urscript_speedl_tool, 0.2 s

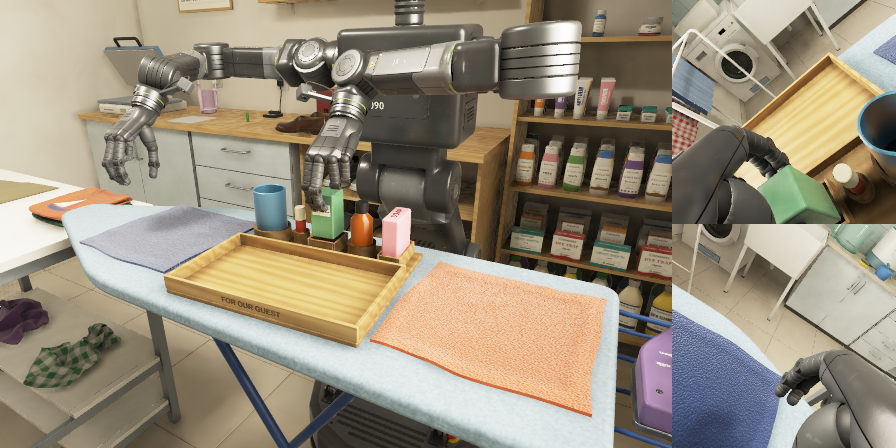R -411 246 901, 5 99 -9, -55 -5 -84, 51, tips 15 14 124, 24 79 125, 7 80 125, -10 40 66, -22 39 60. L -22 251 740, 2 100 -1, 47 0 88, 39, tips 15 -18 124, 23 -73 125, 6 -72 125, -10 -43 55, -22 -42 50. Base. Camera 1234, -1 37 93, 100 2 0

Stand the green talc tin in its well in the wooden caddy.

speedl(in_tool([0.000, 0.000, 0.000, 0.00, 0.00, 0.00]), a=5) # right
rq_move(120) # right
set_thumb([0.000, 0.000, 0.000]) # right
set_index([0.000, 0.000, 0.000]) # right
set_middle([0.000, 0.000, 0.000]) # right
set_ring([0.000, 0.000, 0.000]) # right
set_little([0.000, 0.000, 0.000]) # right
speedl(in_tool([-0.002, 0.001, 0.050, -0.01, 0.01, 0.03]), a=5) # left
rq_move(191) # left
set_thumb([0.000, 0.000, 0.000]) # left
set_index([0.000, 0.000, 0.000]) # left
set_middle([0.000, 0.000, 0.000]) # left
set_ring([0.000, 0.000, 0.000]) # left
set_little([0.000, 0.000, 0.000]) # left
set_base([0.000, 0.000, 0.00])
